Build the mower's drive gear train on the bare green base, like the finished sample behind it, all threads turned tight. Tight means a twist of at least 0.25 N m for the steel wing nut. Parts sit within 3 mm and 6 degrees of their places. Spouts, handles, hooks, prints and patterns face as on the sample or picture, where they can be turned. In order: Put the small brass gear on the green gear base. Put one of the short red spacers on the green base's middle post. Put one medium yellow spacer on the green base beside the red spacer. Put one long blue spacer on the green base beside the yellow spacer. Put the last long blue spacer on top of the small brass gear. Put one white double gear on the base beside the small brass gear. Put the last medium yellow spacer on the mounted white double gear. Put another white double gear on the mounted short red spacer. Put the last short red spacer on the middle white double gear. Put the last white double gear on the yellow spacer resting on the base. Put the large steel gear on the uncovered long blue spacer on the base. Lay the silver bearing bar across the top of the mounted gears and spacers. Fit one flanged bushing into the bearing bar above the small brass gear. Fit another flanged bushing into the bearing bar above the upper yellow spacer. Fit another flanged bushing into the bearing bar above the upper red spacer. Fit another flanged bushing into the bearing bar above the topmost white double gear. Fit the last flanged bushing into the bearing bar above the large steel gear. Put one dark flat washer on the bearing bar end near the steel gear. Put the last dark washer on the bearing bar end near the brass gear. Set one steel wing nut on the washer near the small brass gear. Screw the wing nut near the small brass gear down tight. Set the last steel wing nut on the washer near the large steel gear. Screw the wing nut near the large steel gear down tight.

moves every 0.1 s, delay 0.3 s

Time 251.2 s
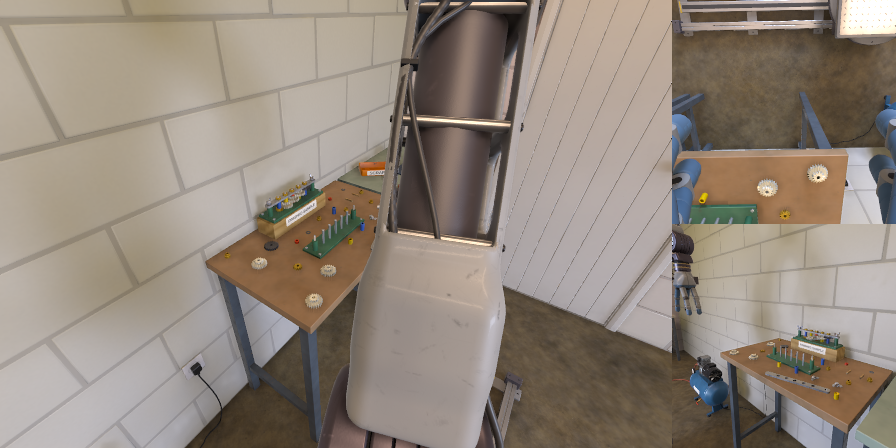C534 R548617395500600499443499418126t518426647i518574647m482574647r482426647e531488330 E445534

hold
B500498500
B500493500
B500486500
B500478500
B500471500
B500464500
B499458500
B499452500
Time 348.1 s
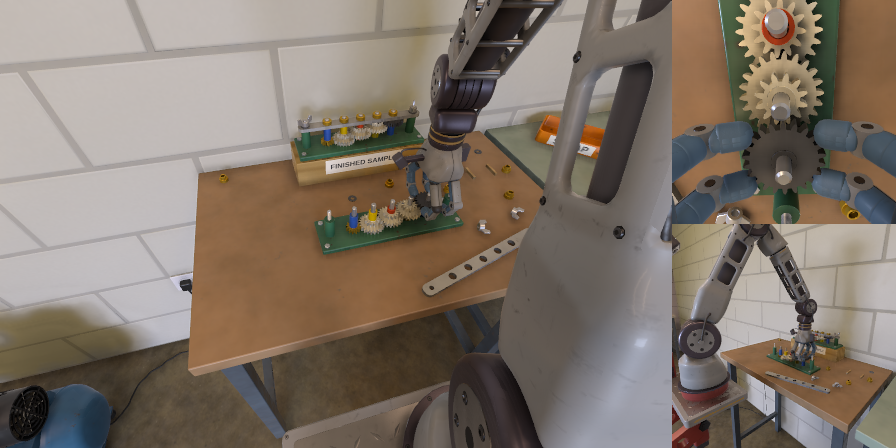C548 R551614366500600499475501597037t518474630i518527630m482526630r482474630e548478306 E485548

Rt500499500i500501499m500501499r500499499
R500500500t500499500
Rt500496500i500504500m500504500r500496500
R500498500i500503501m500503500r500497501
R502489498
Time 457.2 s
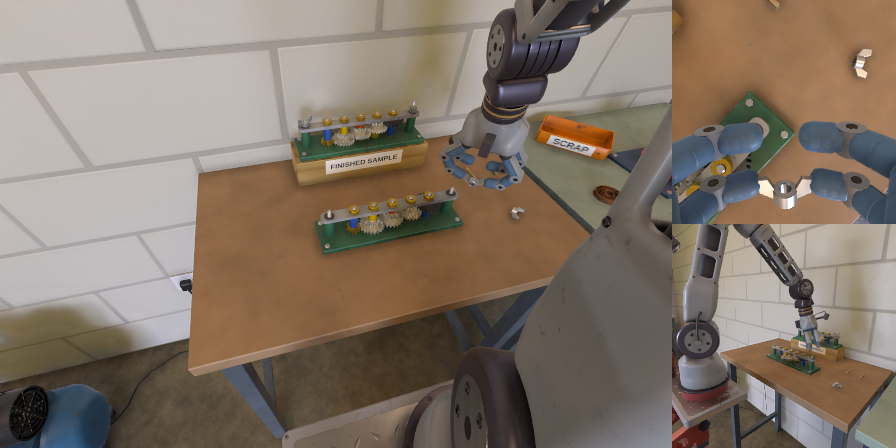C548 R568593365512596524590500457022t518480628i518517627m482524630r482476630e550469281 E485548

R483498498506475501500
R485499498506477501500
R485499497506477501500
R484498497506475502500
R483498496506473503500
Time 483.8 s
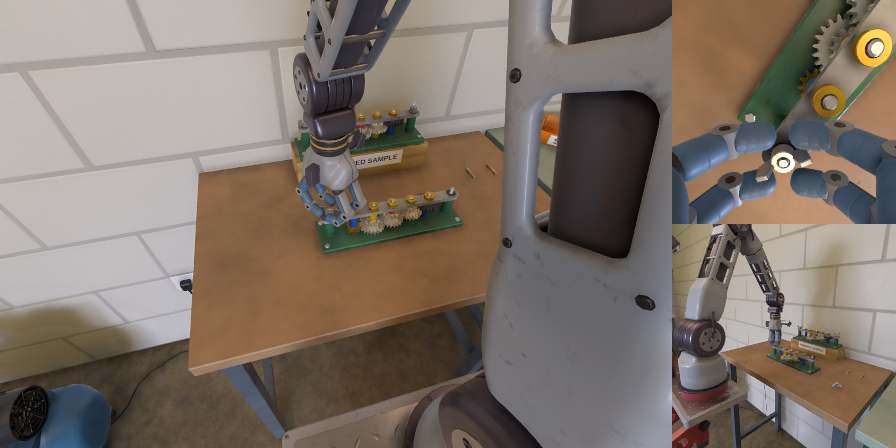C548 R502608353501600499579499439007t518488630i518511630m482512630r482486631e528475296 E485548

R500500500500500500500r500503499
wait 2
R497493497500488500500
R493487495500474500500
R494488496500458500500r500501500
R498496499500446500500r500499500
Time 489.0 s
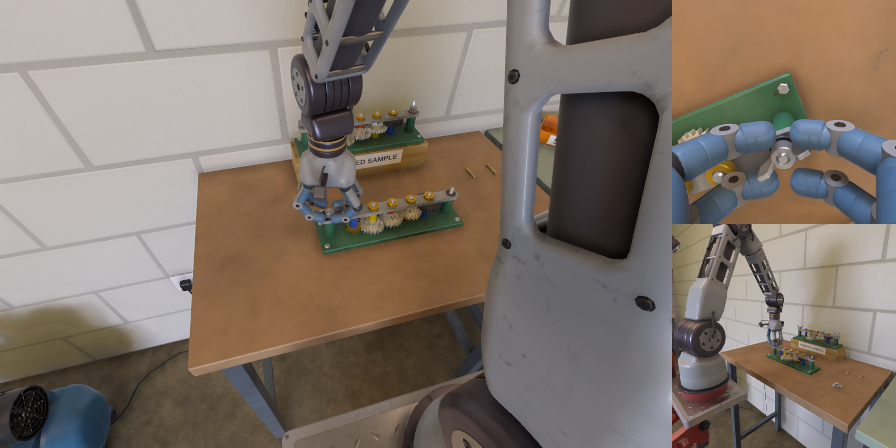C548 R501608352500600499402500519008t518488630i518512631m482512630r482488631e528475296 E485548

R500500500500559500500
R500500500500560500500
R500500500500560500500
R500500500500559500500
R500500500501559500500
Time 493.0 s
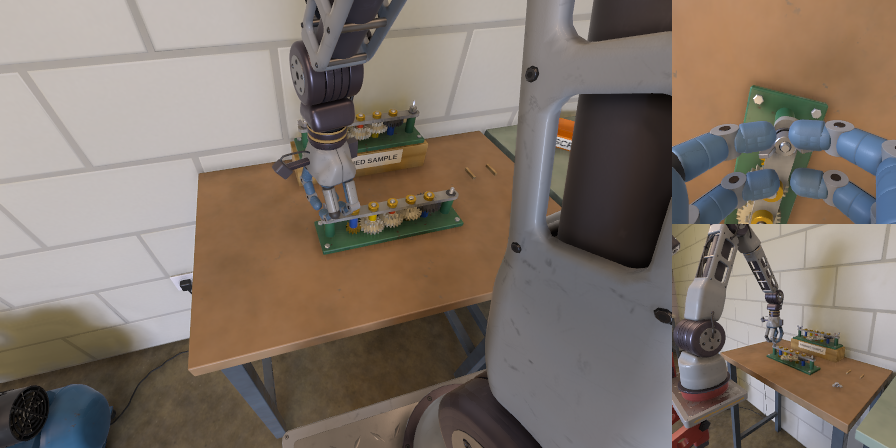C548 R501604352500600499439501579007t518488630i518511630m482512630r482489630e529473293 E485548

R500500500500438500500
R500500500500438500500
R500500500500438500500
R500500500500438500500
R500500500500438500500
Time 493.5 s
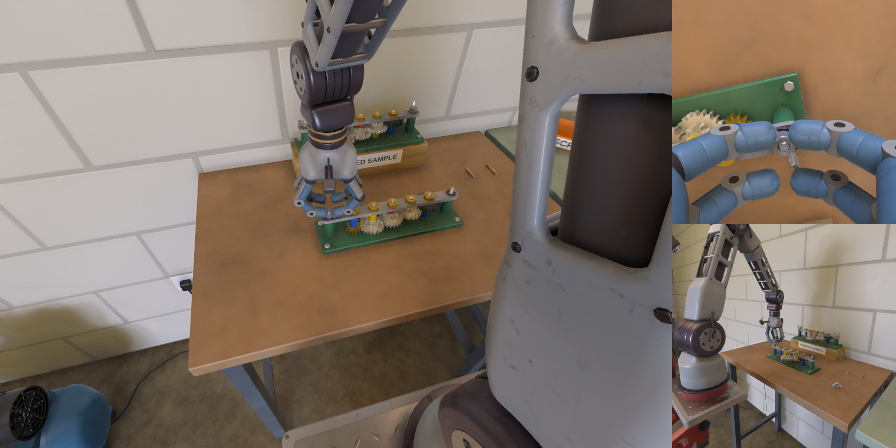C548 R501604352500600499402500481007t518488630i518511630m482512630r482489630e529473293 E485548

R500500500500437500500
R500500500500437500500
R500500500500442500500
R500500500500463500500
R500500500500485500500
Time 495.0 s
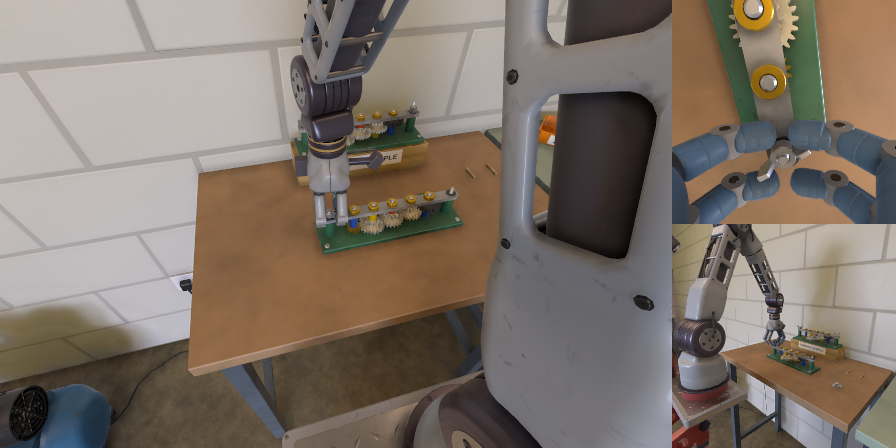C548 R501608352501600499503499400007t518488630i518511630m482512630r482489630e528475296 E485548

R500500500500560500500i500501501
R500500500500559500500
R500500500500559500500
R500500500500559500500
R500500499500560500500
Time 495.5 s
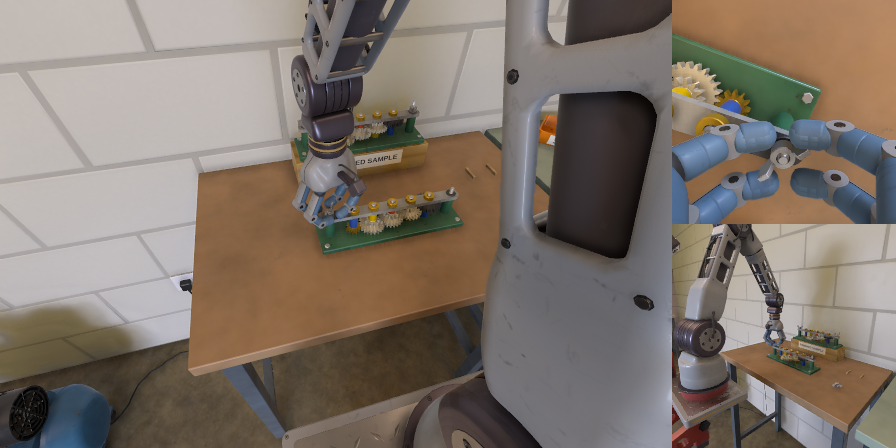C548 R501608352500600499420499440007t518488630i518511630m482512630r482488631e528475296 E485548

R500500499500560500500i500501501
R500500500500560500500
R500500500500559500500
R500500499500559500500
R500500499500560500500
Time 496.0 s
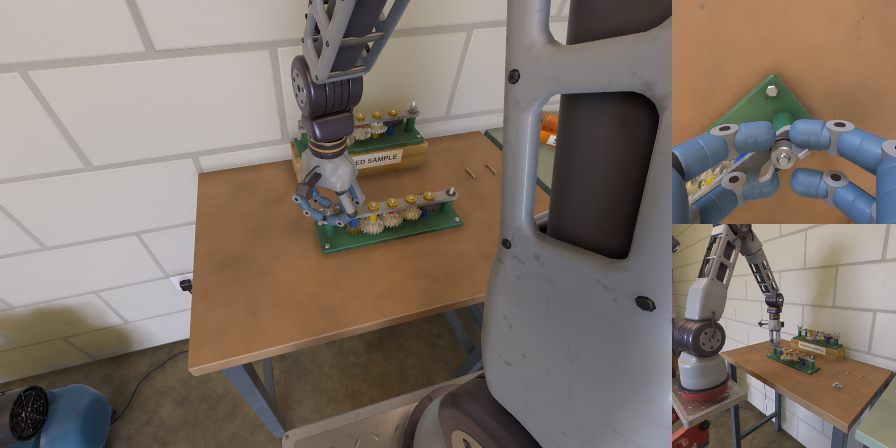C548 R501608352500600499413500549008t518488630i518511631m482512630r482489631e528475296 E485548

R500500499500558500500
R500500500500480500500
Rr500497501
R500500500500465500500i500501500
Ri500500499r500499500
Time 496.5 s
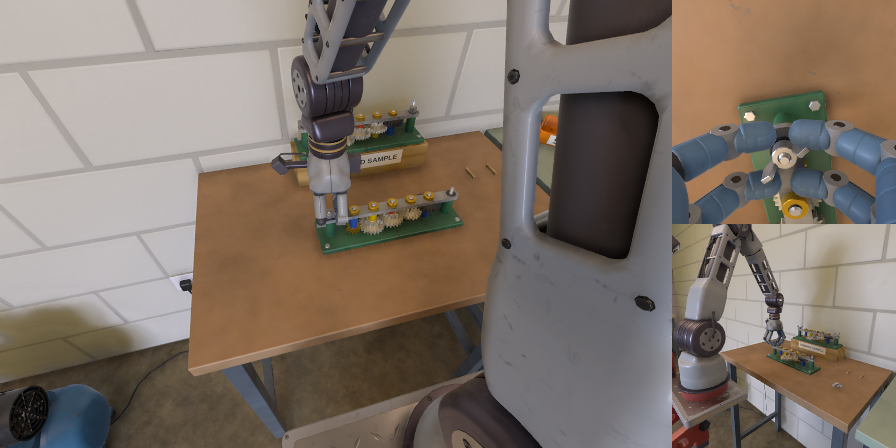C548 R501608352500600499492501600008t518488630i518511631m482512630r482490630e528475296 E485548

Rr500501499
R500500500500505500500
R500500501500513500500r500501500
R500500501500520500500
R500500500500524500500
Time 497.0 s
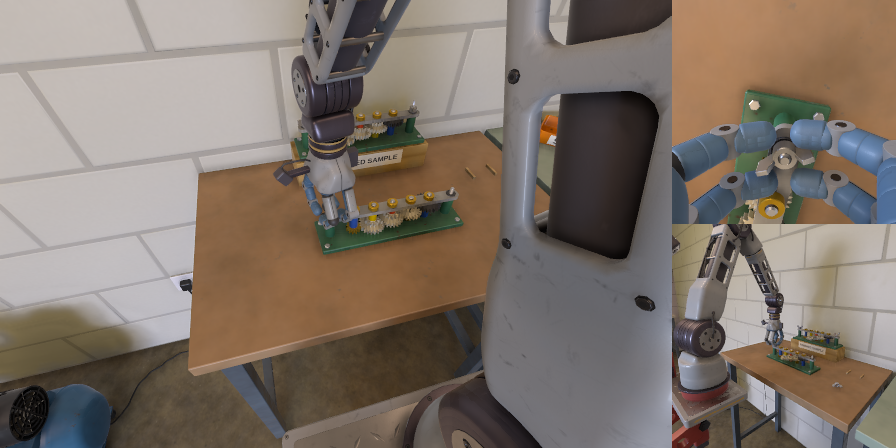C548 R501608352500600499453501588008t518488630i518512630m482512630r482488631e528475296 E485548

R500500500500524500500
R500500500500523500500
R500500500500519500500
R500500500500511500500r500499500
Ri500501501r500498500
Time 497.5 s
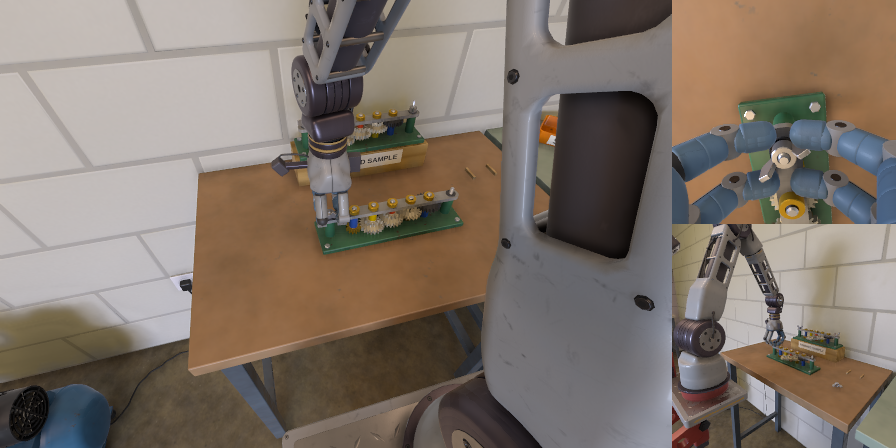C548 R501608352500600499488501599008t518488630i518511630m482512630r482489631e528475296 E485548

hold
hold
Rr500497501
R500498500500495500500t500497500i500506501m500503500r500494501
R500494500500480500500t500494500i500510501m500507500r500489501
R501487499500473500500t500491500i500515501m500510500r500484500
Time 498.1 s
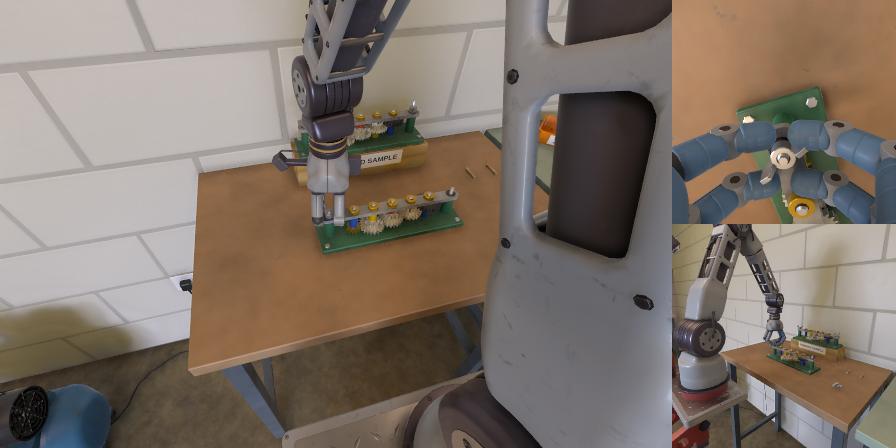C548 R501609352500600499500501600007t518488630i518510630m482512630r482489630e528475296 E485548

R502479499500479500500t500489502i500518500m500511500r500482499
R514477500500482500500t500489501i500514499m500511500r500487499
R538480502500475499500t500489501m500511500r500492500
R559486504500468499500i500503500r500497501
R569494505500466500500
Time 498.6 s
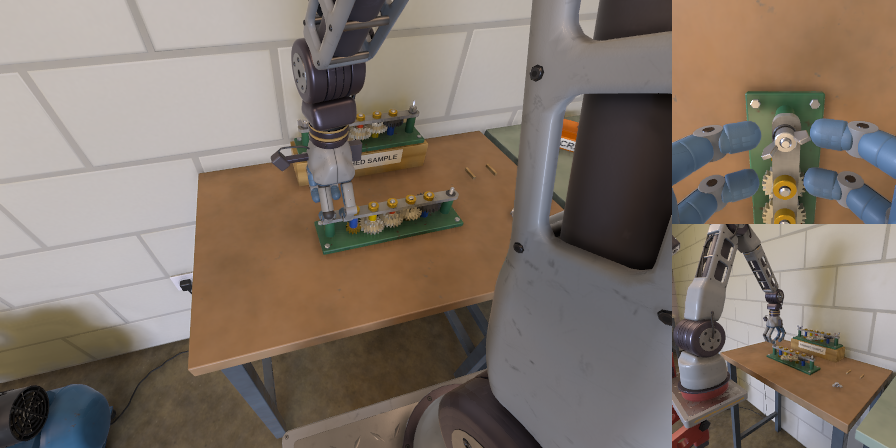C548 R502602352500600499468501595035t518476632i518527631m482523630r482472630e530473292 E485547

R572499506500466500500t500499499r500501500
R572500506500466499500r500501500
R572500506500466499500
R573501507500466499500
R573501508500466499500
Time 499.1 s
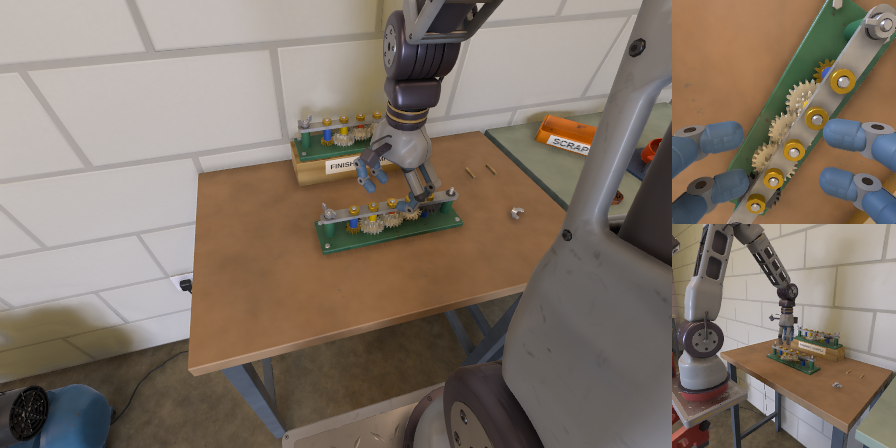C548 R533598355499600500422500563049t518468631i518533631m482532631r482468631e541470286 E485548

R572500508500466498500
R572500509500466498500
R573501510500467499500
R572503511500466499500
R571508511500465499500
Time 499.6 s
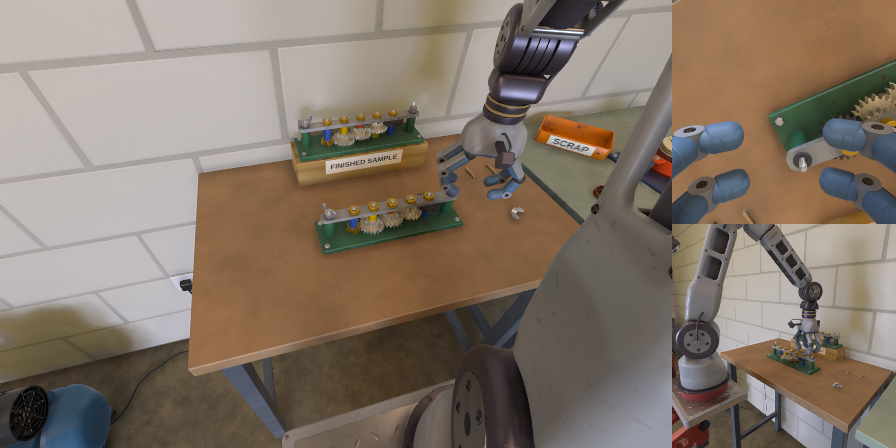C548 R570597359499600499400499507049t518468631i518533631m482532631r482468631e553471290 E485548

R560522510500464499500
R540544508500465499500
R520554506500469499500
R508547504500478499500
R502529502501487499500
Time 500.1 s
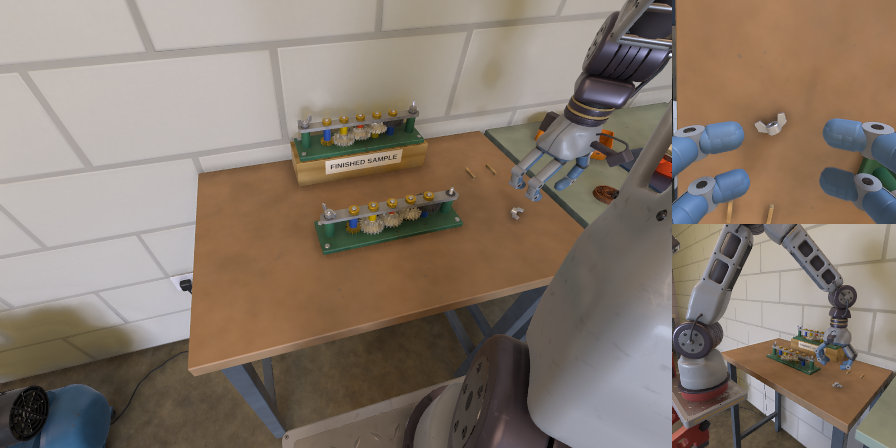C548 R601601363499600499411498454049t518468631i518532631m482532631r482468631e568477300 E485548

R500513501
hold
R500501500
hold
R500503500
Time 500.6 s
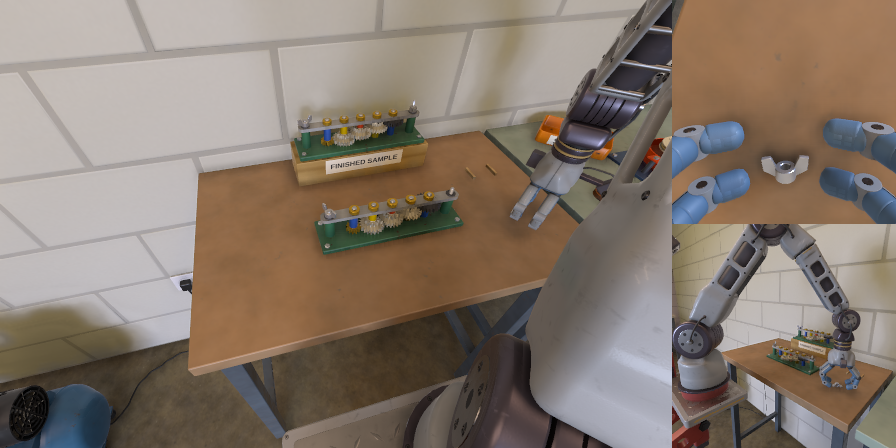C548 R607620365500600500433499426049t518468631i518532631m482532631r482468631e576485311 E485548

R500507500499499500500
R500510499
R500511500
R500510500
R500507500
R500503499
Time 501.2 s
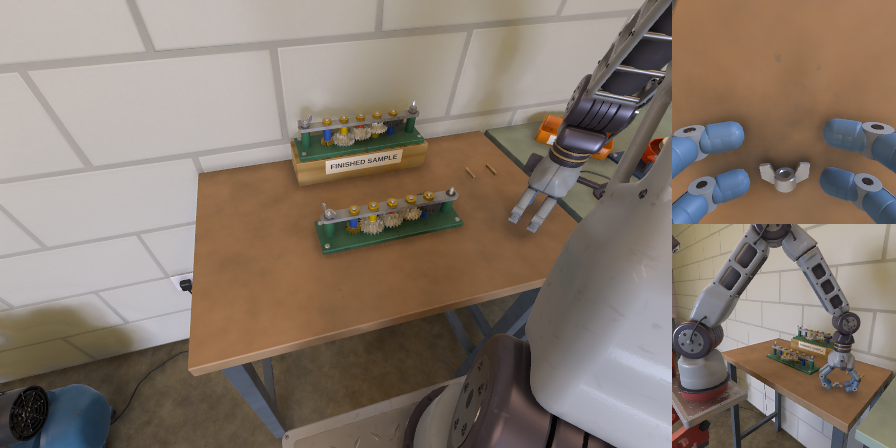C548 R607622365500600499433499426049t518468631i518532631m482532631r482468631e577487313 E485548

hold
R500501500
hold
hold
R500500500t500503500i500496500m500497500r500503500
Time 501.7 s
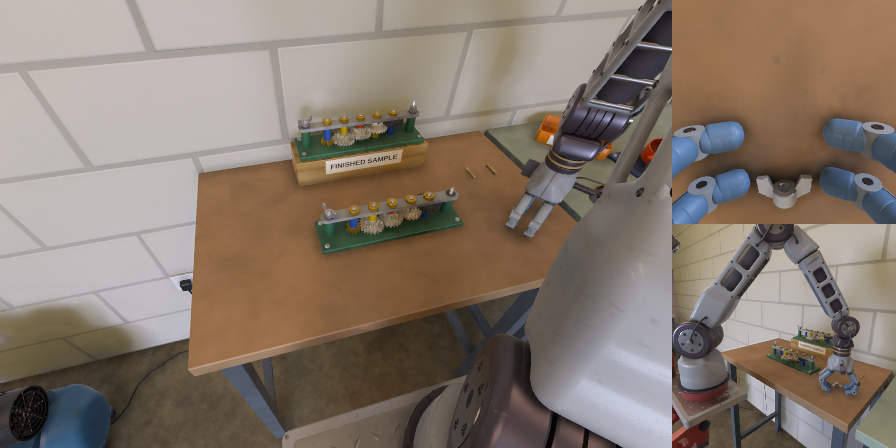C548 R607625365500600499433499426049t518468631i518533631m482532631r482468631e578488314 E485548

Rt500506500i500493500m500493500r500507500
Rt500509500i500490500m500490500r500510500
Rt500510500i500489500m500489500r500511500
Rt500504500i500495500m500498500r500502500
R500501500i500495500m500501500r500499500
Rt500500499m500501499r500499499
Rt500502500i500498500
Rt500503500
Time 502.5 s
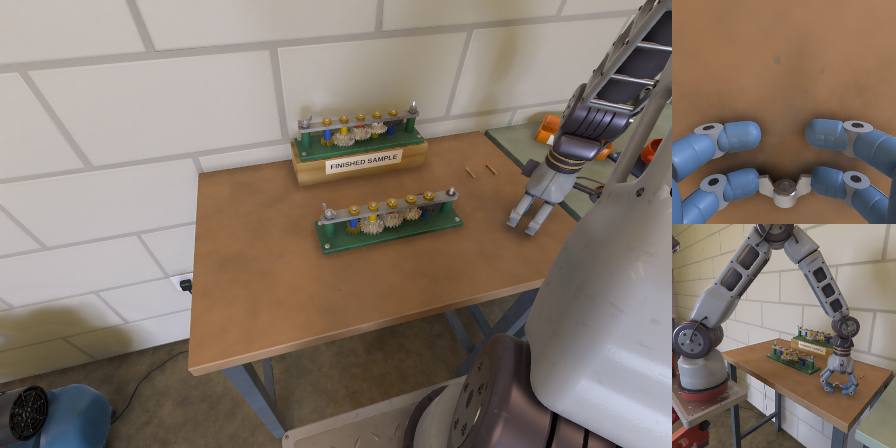C548 R607625365500600499433499426026t518479631i518521631m482525632r482475632e578488314 E485548

Rt500500499i500498499m500497499r500503499
Rt500501498i500494497m500493498r500506498
Rt500503497i500491495m500490496r500510496
Rt500504498i500491496m500489496r500511496
hold
Ri500498499
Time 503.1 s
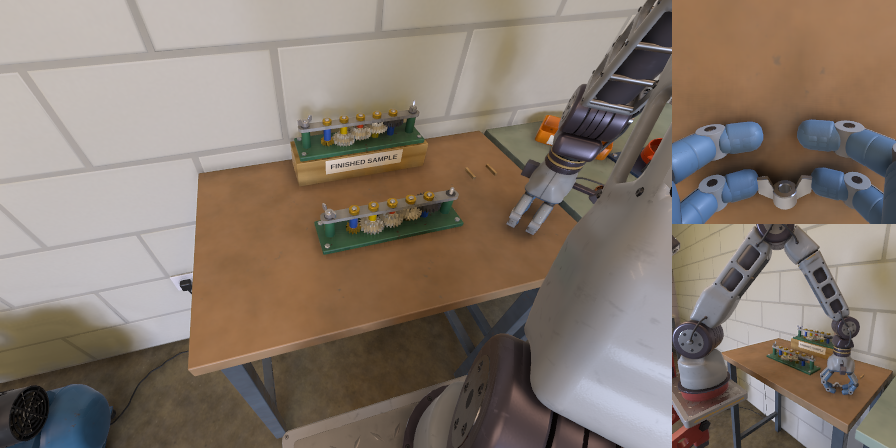C548 R607626365500600499433499426019t518480629i518515629m482525630r482475630e578488315 E485548

hold
R500499500
R500497500500501499500
R499492499498505497500
R498486498495510495500
R495476497490519492500
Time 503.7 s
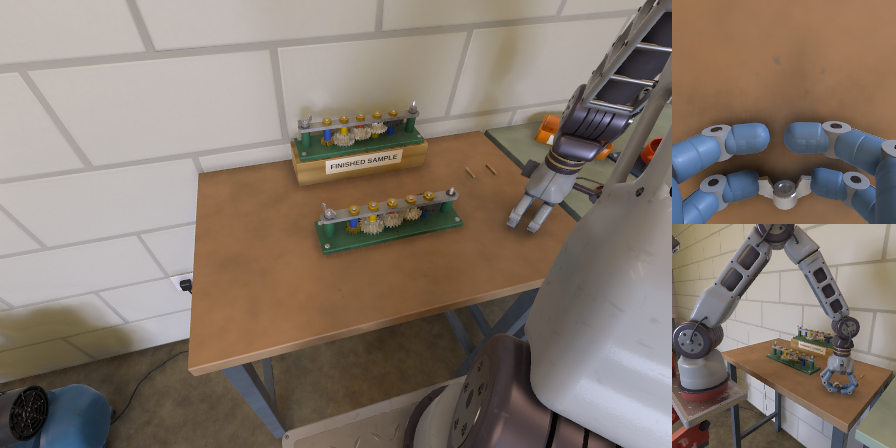C548 R607625365500600499433499426009t518484628i518508626m482524630r482476630e578488315 E485548

R493466496484527489500
R490460497479533488500
R488460499477535489500
R483465500475536493500
R478472501474536496500
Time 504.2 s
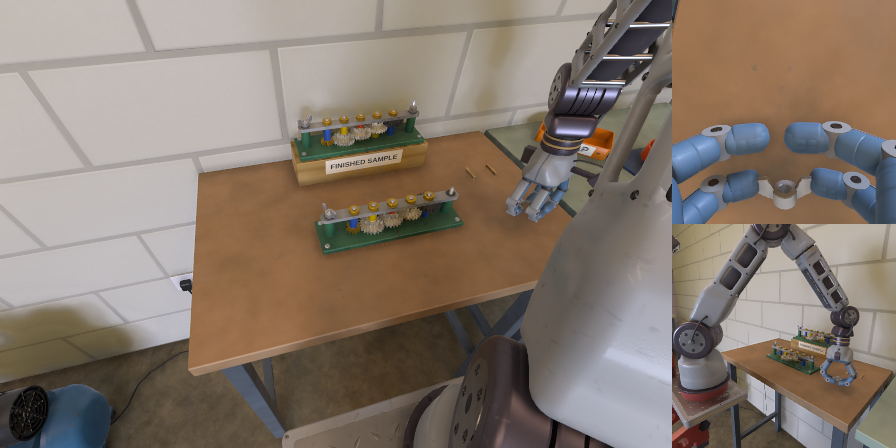C548 R605616363509598484417499445009t518484628i518508626m482524630r482476630e572485314 E485548

R471481503473537500500
R466488505473537503500
R464493506474536507500
R464495506475536510500
R466496507477537514500
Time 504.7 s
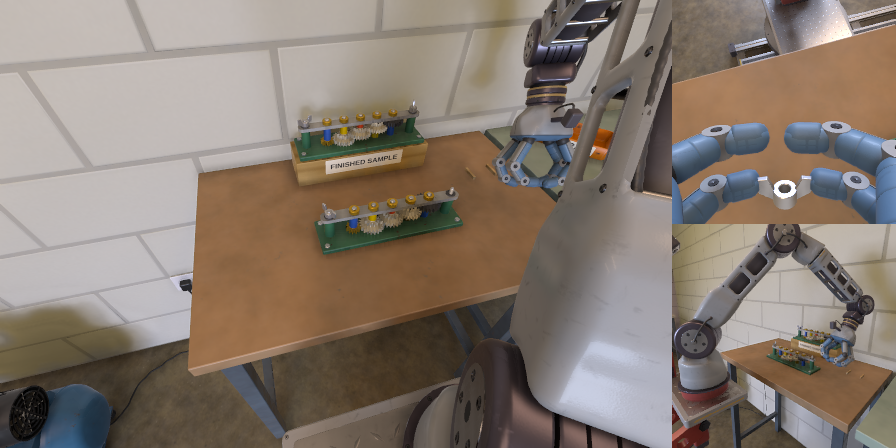C548 R597599362500583445400500499009t518484628i518508626m482524630r482476630e571494326 E485547

R468497507478537516500
R470498507481537519500
R471499506483537521500
R473501505487537523500
R476504504490535523500
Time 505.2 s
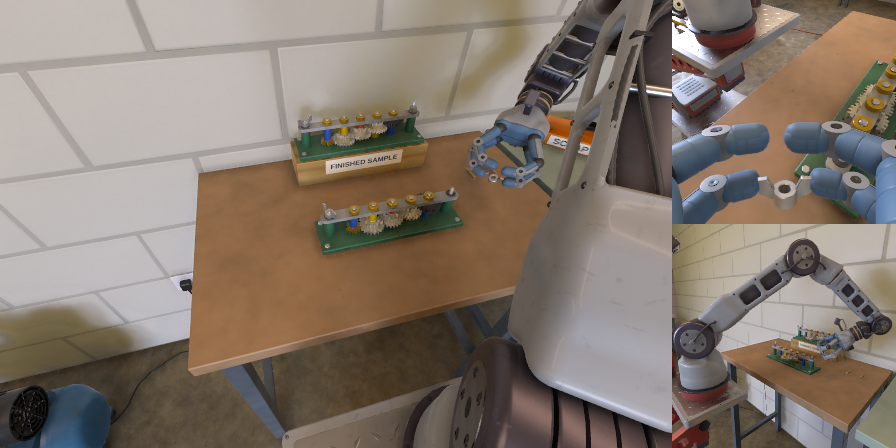C548 R576594365443546432424500565009t518484628i518508626m482524630r482476630e581510337 E485548

R482507503493528519500
R489510502496519513500
R495507501499511507500
hold
R500501500
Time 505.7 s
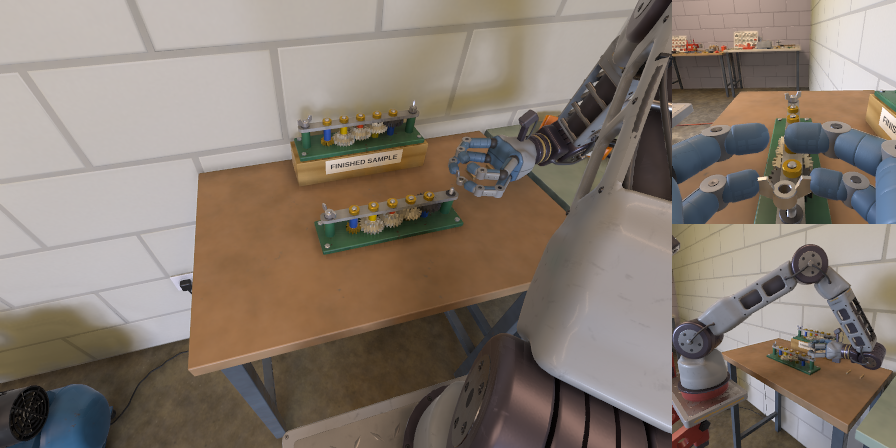C548 R562594368404505472472501596009t518484628i518508626m482524630r482476630e592516336 E485548

hold
hold
R500503501499500499500
R500506501498500499500
R500507501
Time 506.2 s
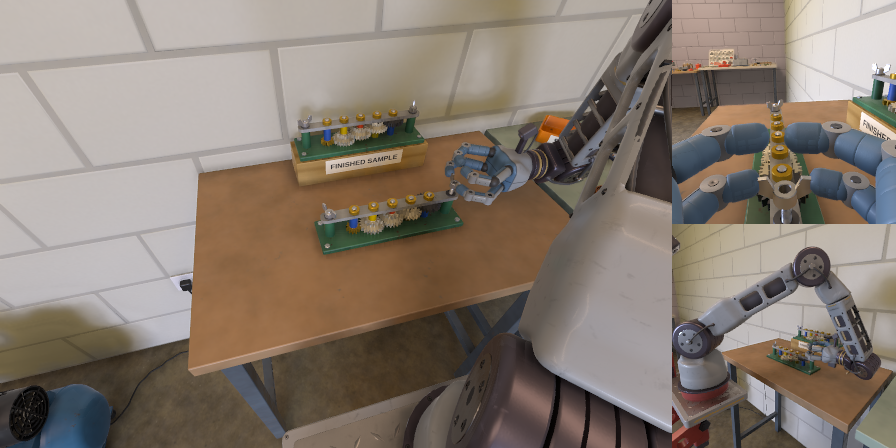C548 R560596369402499482482500598009t518484628i518508626m482524630r482476630e594517335 E485548

R500506500
R500504500
hold
hold
hold
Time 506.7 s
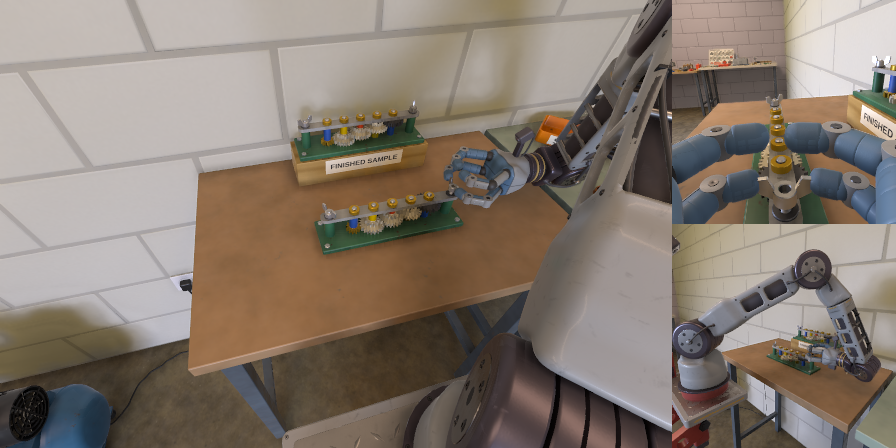C548 R560598369402500482482502598009t518484628i518508626m482524630r482476630e594519336 E485548

R500501500t500499501i500502502m500491497r500509497
R500502500t500493502i500511504m500498499r500502499
Rt500486504i500520504m500505500r500495500
R500501500t500486502i500521503m500508501r500492501
Rm500508501r500492501
R500500500500500499500m500504501r500496501
R500497500501500494500t500499500m500501500r500499500
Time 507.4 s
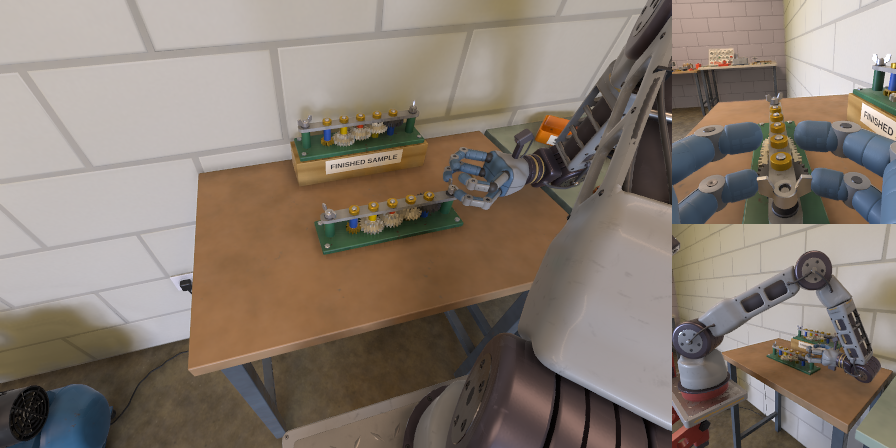C548 R560599369402500482482502598025t518477630i518518629m482526630r482474630e595520337 E485548

R500494500502501488500
R500490500504502479500
R500490500505503470500
R500491499506504464500
R500495500505504462500
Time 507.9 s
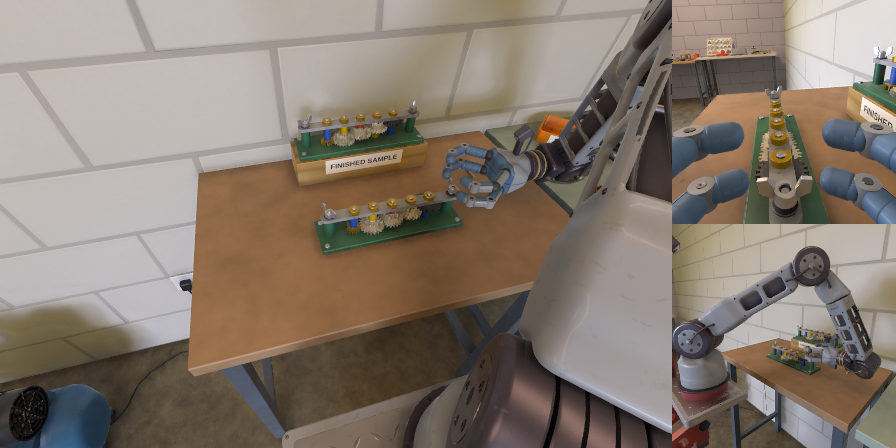C548 R560598369402508482482502598048t518468631i518532630m482532631r482468631e593515334 E485548

R500498500504504461500
R500501500504504461500
R500504500504504461500
R500506500503503461500
R500508500502503461500
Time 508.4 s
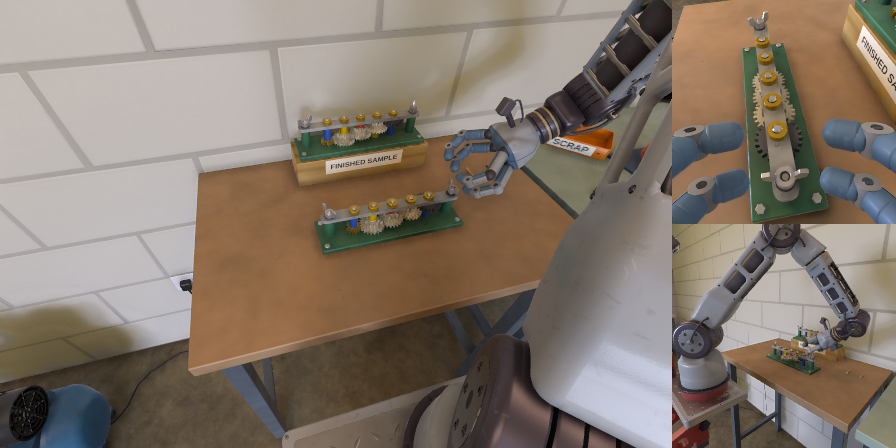C548 R561597369424564491490502599048t518468631i518532630m482532631r482468631e577489316 E485547

R500508500502504463500
R499507501502503471500
R499505501501502480500
R500503500500501489500
hold
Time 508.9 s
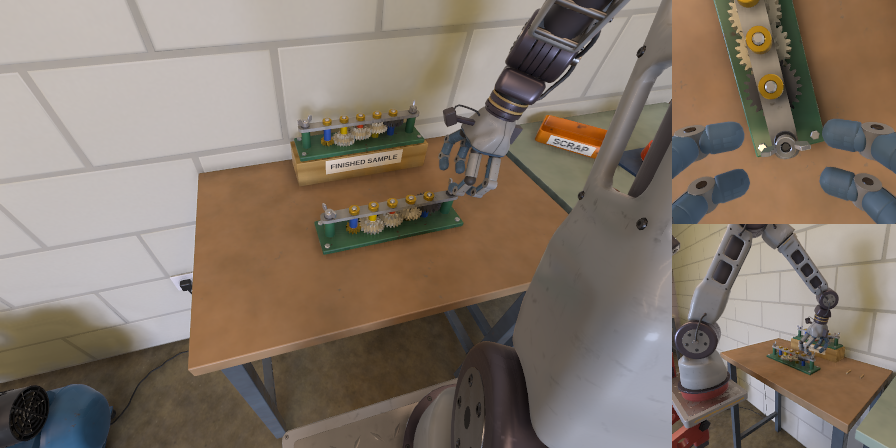C548 R563602369481598498497502600048t518468631i518532631m482532631r482468631e557476302 E485548

R501500500
hold
R500501500t500501500i500498500m500498500r500502500
R500504500500502500500t500505500i500495500m500495500r500505500
R500506500500504500500t500508500i500491500m500492500r500508500
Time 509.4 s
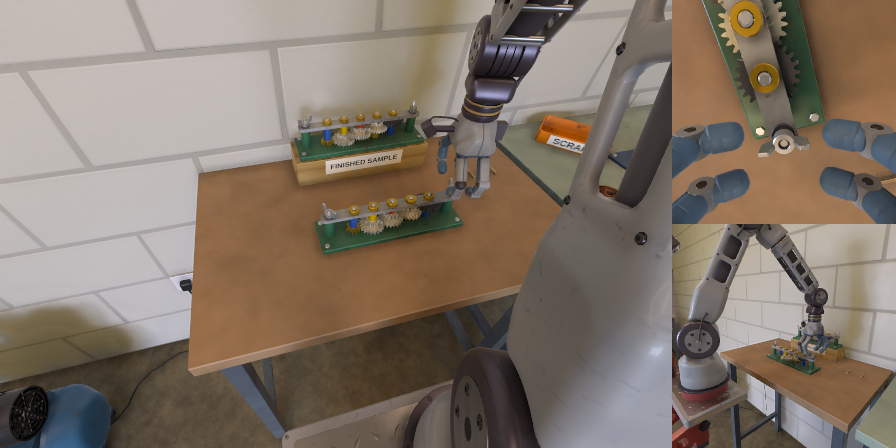C548 R563603369500600499498501600048t518468631i518532631m482532631r482468631e553475301 E485548

R500506500500504500500t500510500i500489500m500490500r500511500
R500505500t500511500i500489500m500489500r500511500
R500504500t500509500i500489500m500488500r500512500
R500504500t500506500i500495500m500495500r500505500
R500504500t500505500i500495500m500495500r500505500
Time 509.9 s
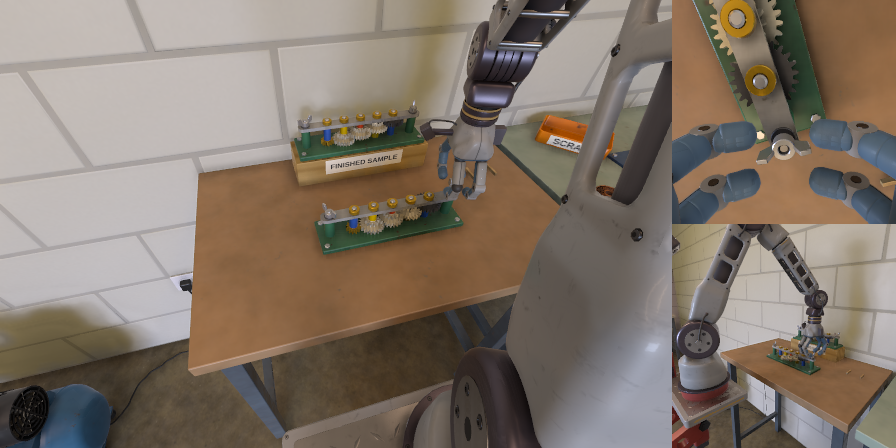C548 R563605369500600499503501600033t518476631i518524631m482525631r482475631e553476302 E485548

R500504500t500496499i500497499m500497499r500503499
R500504500t500498498i500493497m500492497r500508497
R500504500500503500500t500501500i500498500m500498500r500502500
R500502500500521500500t500505501
R500500500500542500500t500502501m500501501
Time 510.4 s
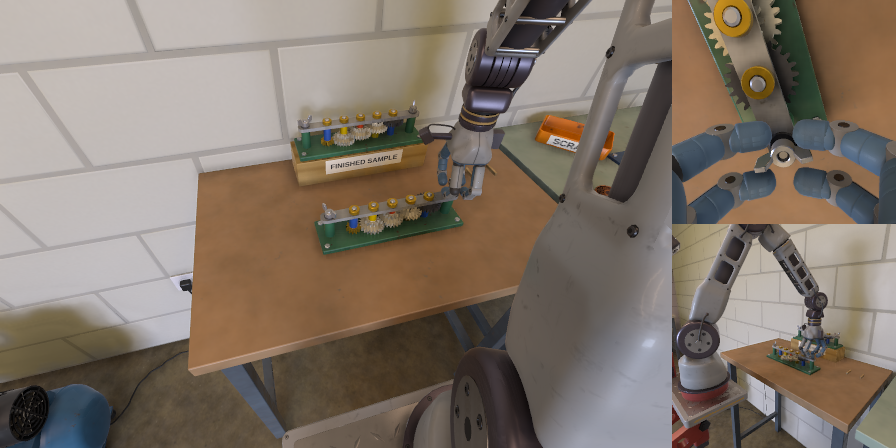C548 R563607369500600499503501600014t518483630i518513630m482513631r482487630e553477304 E485548

R500499500500552500500t500502498i500496498m500496498r500503498
R500500500500554500500t500502500i500500501m500501500r500499500
R500500500501555500500i500501501m500501501
R500500500501555500500i500502501m500502501
R500500500500555500500
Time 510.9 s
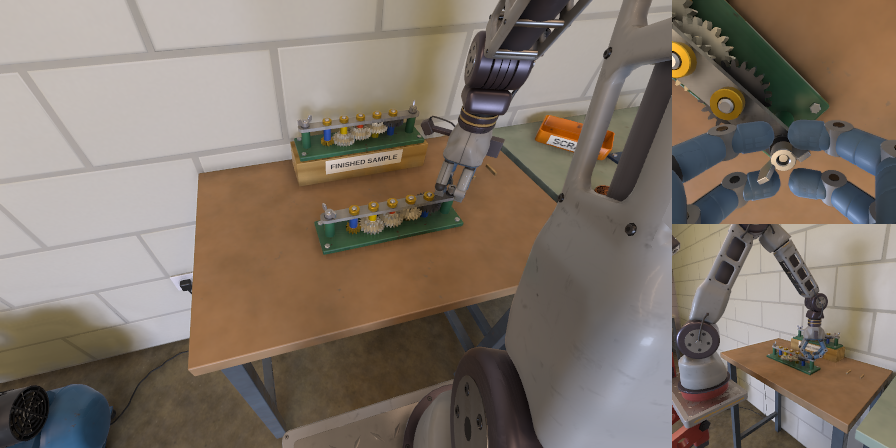C548 R563608369500600499549501587008t518487630i518511630m482511630r482489630e553477304 E485548

R500500500500554500500r500499501
R500500500500554500500
R500500500500555500500i500501500
R500500500500555500500
R501500501500555500500
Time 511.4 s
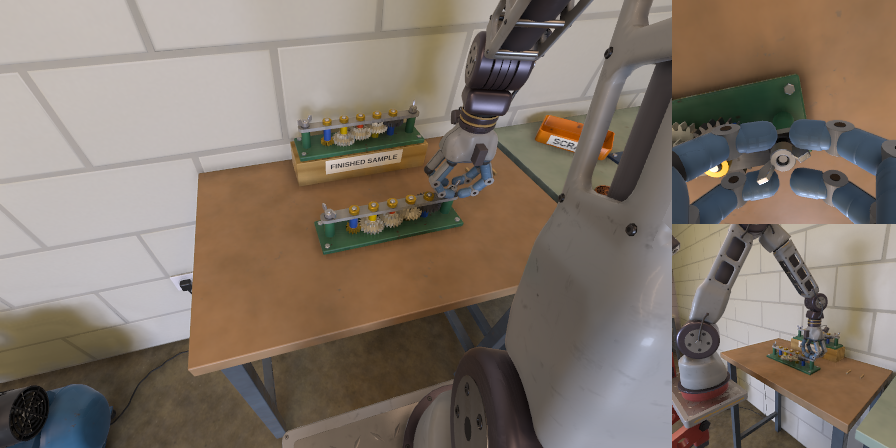C548 R563608369500600499600500508007t518488631i518512631m482511631r482489630e553477304 E485548

R502500501500554500500
R504500502500554500500
R506499500500555500500
R506499499500552500500i500499500
R504499499500533500500
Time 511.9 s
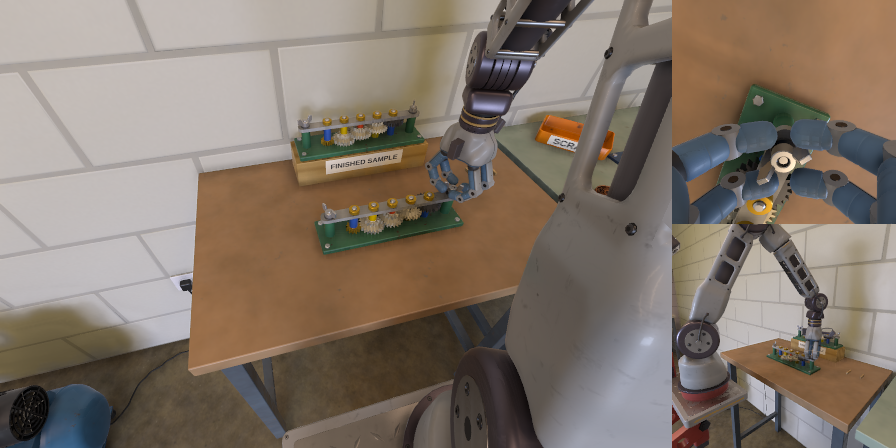C548 R563608369500600499563499422008t518488631i518512631m482511631r482488631e553477304 E485548

R502500499500513500500r500502499
hold
R501500500r500502499
R500499500500497500500r500502499
R496492500500488500500
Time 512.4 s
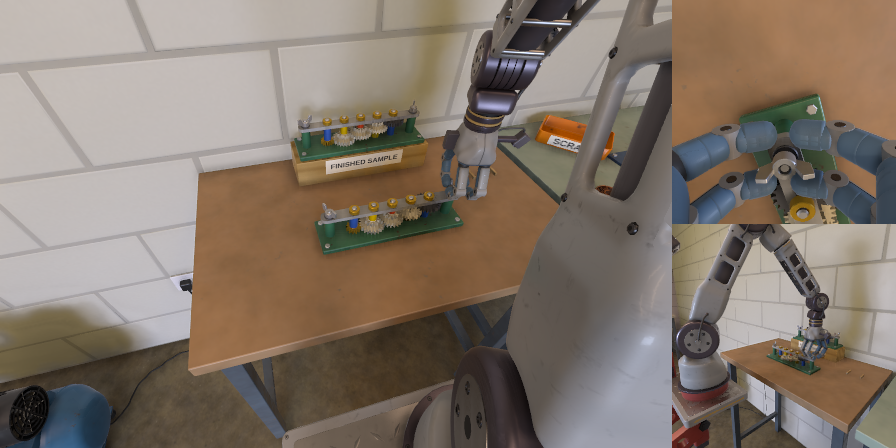C548 R565607369500600499500499400007t518488631i518512631m482512631r482487632e554477304 E485548

R492486500500475500500
R493488500500459500500r500501499
R497496500500446500500
R500500500500439500500
R500500500500438500500r500499501
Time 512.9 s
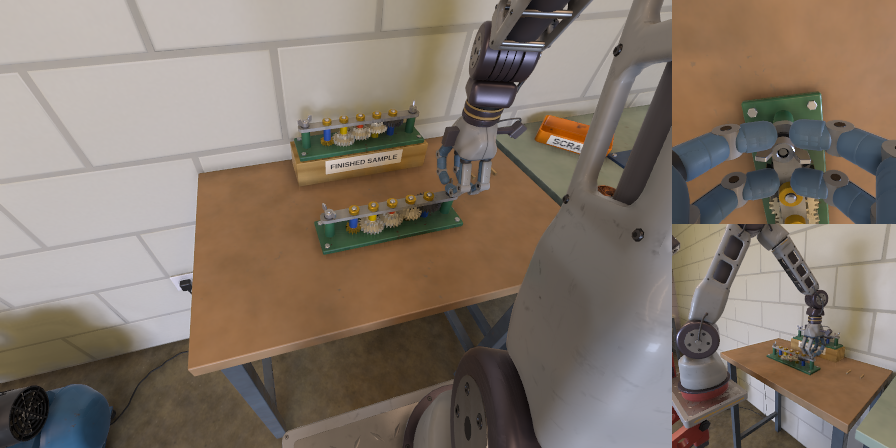C548 R563604369500600499523499403007t518488631i518511631m482512631r482489631e553476302 E485548

R500500500500438500500
R500500500500438500500
R500500500500438500500
R500500500500438500500
R500500500500438500500
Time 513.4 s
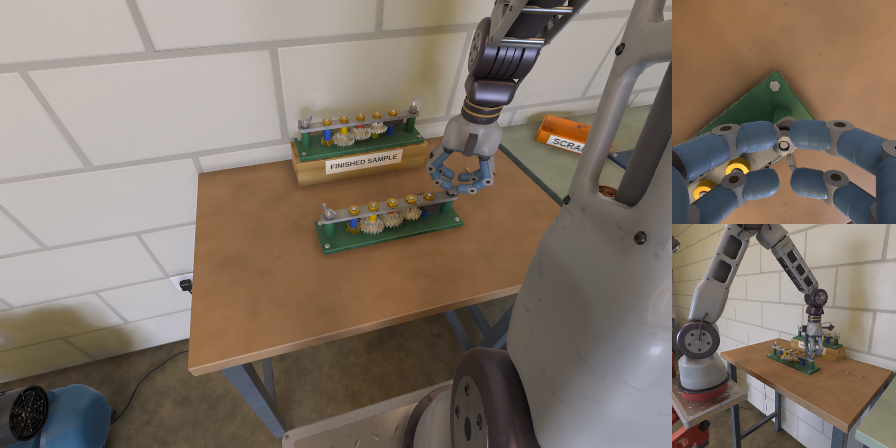C548 R563603369500600500597500474007t518488631i518511631m482512631r482488631e553475301 E485548

R500500500500438500500
R500500500500438500500
R500500500500437500500
R500500500500437500500
R501500500500438500500
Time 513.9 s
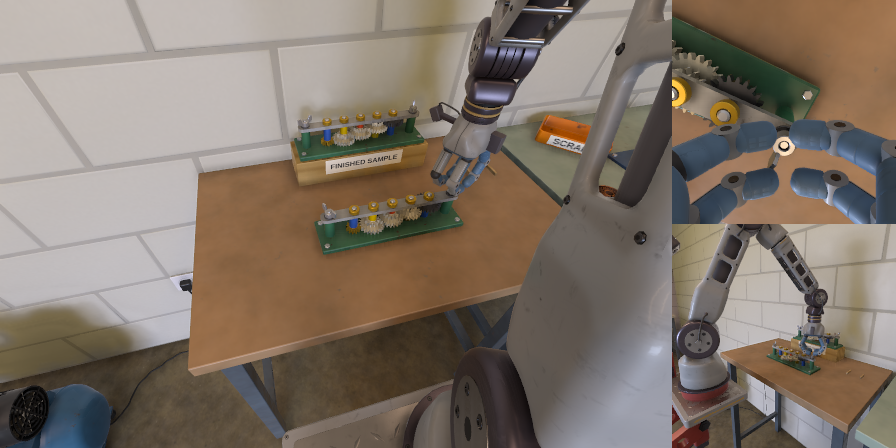C548 R563603369500600500566500575007t518488631i518511631m482512631r482488631e553475301 E485548

R501500500500438500500
R500500500500438500500
R499500500500438499500
R500500500500438499500
R500500500499438500500
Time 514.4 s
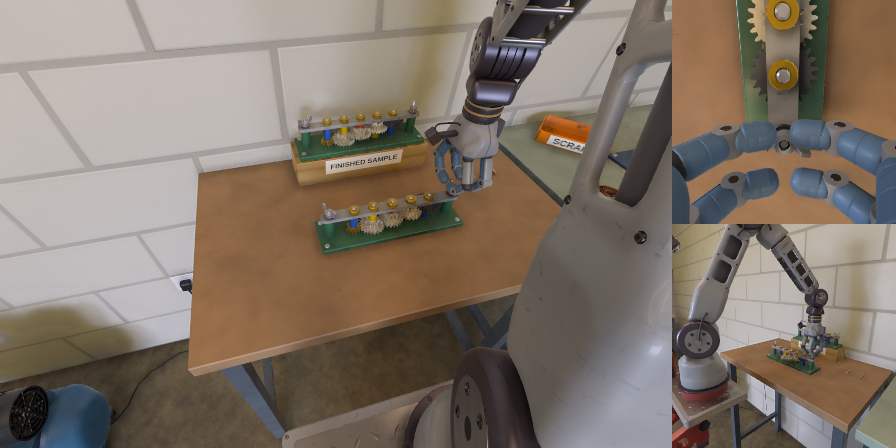C548 R563603369499600500472500596007t518488631i518511631m482512631r482488631e553475301 E485548

R500500500499438500500
R500500500500438500500
R500500500500438500500
R500500500500438500500
R500500500500438500500
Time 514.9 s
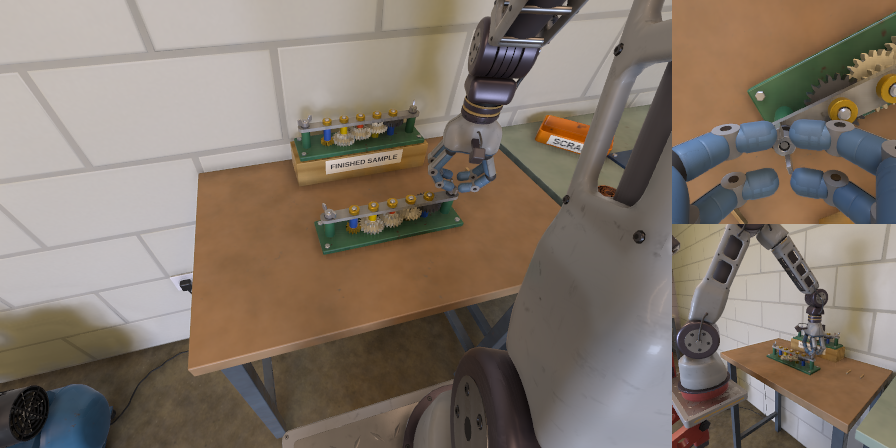C548 R563603369500600499400500507007t518488631i518511631m482512631r482488631e553476302 E485548

R500500500500438500500
R500500500500442500500
R500500500500462500500
R500500500500484500500
hold
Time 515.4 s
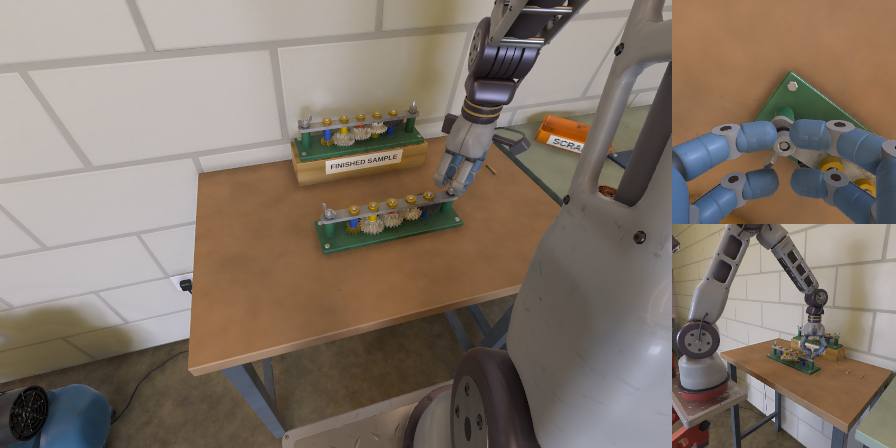C548 R563603369500600499440499420007t518488631i518511631m482512631r482488631e553476301 E485548

hold
R500509500500503500500
R500516500500509500500
R500513500500528500500
R500503500500547500500
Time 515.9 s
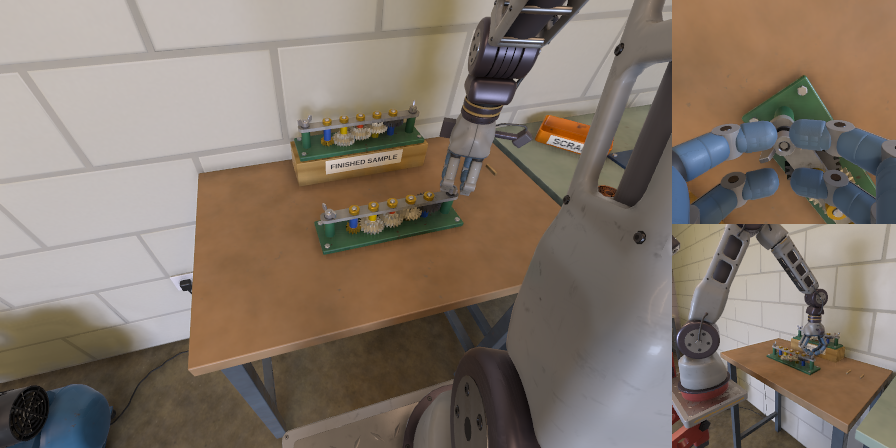C548 R563604369500600499470499405007t518488631i518511631m482512631r482488631e553476301 E485548

R500500500500557500500
R500500500500559500500
R500500500500559500500
R500500500500559500500r500500499
R500500500500560500500
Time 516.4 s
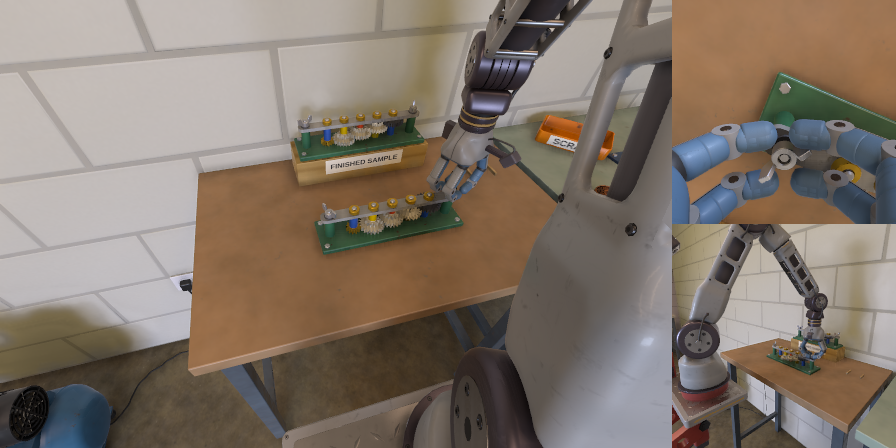C548 R563608369500600499417499445007t518488631i518511631m482512631r482488631e553477304 E485548

R500500500500560500500i500501500
R500500500500559500500
R500500500500559500500
R500500500500560500500
R500500500500560500500
